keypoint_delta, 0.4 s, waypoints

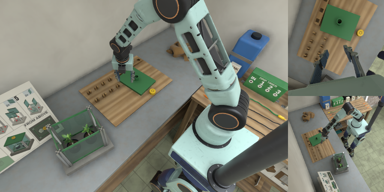R -61 695 666, 3 97 22, 100 -2 -6, 62. Base. Camera 869, 5 78 62, 100 -6 0

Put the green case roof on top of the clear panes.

R552561634525496533512497479 B500500500
